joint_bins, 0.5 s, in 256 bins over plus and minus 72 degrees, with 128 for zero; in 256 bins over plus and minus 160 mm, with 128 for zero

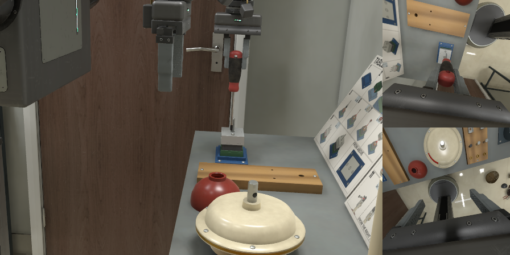R joints 123 22 -93 135 -74 28 -154, 362 -134 294, 0 0 -100, 0 -100 0, 110. L joints 129 39 -124 120 -69 22 76, 461 290 254, 0 1 -100, -100 0 0, 31. Torso joints 753. Base. Camera 475 -918 444, -9 95 -29, 99 11 4

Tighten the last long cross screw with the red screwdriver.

128 128 128 128 128 128 128 255 126 127 128 126 129 127 128 50 128 128 128 128
